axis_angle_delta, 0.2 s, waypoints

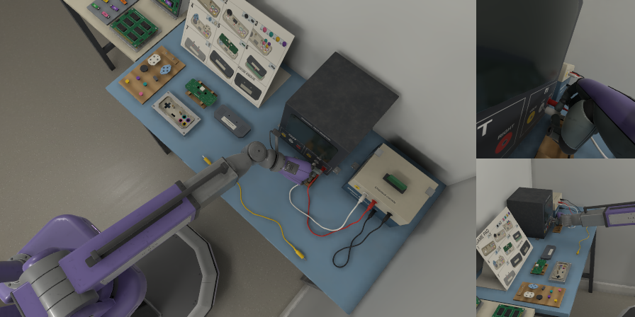R 737 -271 35, 47 -35 -81, 6 -91 42, 0, tips 17 38 104, 19 57 103, 7 33 71, -8 29 65, -18 31 57. Base. Camera 370 -277 1056, 22 21 -95, 64 -77 -2

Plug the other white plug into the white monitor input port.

position: 0.4 0.0 -0.1; rotation: -0.22 0.46 0.86 0.1; gripper: 0.0; thumb: 0.4 2.3 -1.8; index: 0.5 -2.0 -1.7; middle: 0.0 0.0 -0.1; ring: 0.0 0.0 -0.1; little: 0.1 0.0 0.0
base: 0.0 0.0 0.0
